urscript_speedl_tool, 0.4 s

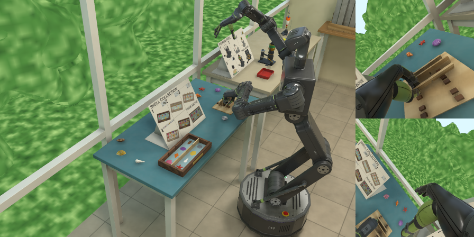R 304 887 2176, 0 100 0, -97 0 24, 96, tips 15 -12 123, 21 106 124, 4 106 125, -13 107 122, -28 104 102. L 356 1361 2129, -11 99 8, 83 14 -55, 1, tips 15 -39 124, 24 -55 125, 6 -55 126, -10 -40 62, -21 -39 56. Base. Camera 1398, 0 57 82, 100 0 0

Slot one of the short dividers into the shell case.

speedl(in_tool([0.000, 0.000, 0.000, 0.00, 0.00, 0.00]), a=5) # right
rq_move(0) # right
set_thumb([0.000, 0.000, 0.000]) # right
set_index([0.000, 0.000, 0.000]) # right
set_middle([0.000, 0.000, 0.000]) # right
set_ring([0.000, 0.000, 0.000]) # right
set_little([0.000, 0.000, 0.000]) # right
speedl(in_tool([-0.009, -0.013, -0.097, 0.00, 0.00, -0.01]), a=5) # left
rq_move(255) # left
set_thumb([0.000, 0.000, 0.000]) # left
set_index([-0.001, 0.003, 0.000]) # left
set_middle([0.000, 0.000, 0.000]) # left
set_ring([0.000, -0.001, -0.006]) # left
set_little([-0.001, 0.000, -0.006]) # left
set_base([0.000, 0.000, 0.000])
